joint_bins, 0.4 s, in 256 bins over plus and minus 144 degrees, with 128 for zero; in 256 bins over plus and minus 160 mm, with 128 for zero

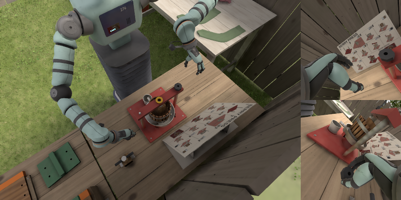R joints 42 49 -40 66 120 -77 -49, 520 -284 80, 1 0 -100, 25 97 0, 32, tips 13 16 104, 18 61 105, 3 61 105. L joints 83 63 -71 119 88 -99 124, 488 159 302, 2 -9 -100, -97 -25 0, 57, tips 13 -4 105, 18 -74 106, 4 -74 105. Torso joints 329. Base. Camera 789 -261 966, -38 21 -90, 57 82 -5

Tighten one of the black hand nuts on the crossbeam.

136 132 128 132 138 114 132 54 128 128 128 128 128 128 128 128 128 142 111 119 114 143 115 149 162 128 127 128 128 131 128 128 131 128 128 128 128 128
